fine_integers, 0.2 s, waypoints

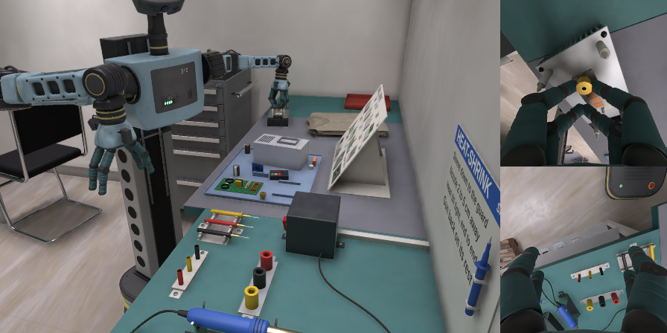R 378 -425 219, 0 0 -100, 0 100 0, 112, tips 19 -66 131, 19 66 131, -19 66 131, -19 -66 131. L 61 712 67, 1 -22 -98, 100 3 0, 13, tips 19 15 129, 19 -14 131, -19 -5 130, -19 5 130. Base. Camera 1098 -873 602, -55 72 -42, 80 60 -2
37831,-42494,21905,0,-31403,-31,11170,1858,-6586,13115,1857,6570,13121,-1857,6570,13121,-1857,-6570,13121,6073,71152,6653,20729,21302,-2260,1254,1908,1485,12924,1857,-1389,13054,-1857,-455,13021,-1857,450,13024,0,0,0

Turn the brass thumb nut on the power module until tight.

37839,-42416,21940,0,-31389,-24,11170,1858,-6583,13116,1857,6567,13122,-1857,6567,13122,-1857,-6567,13122,6027,71110,6636,20743,21223,-2317,8,1908,784,12724,1857,-90,12555,-1857,745,12421,-1857,-749,12424,-2,-3,-2
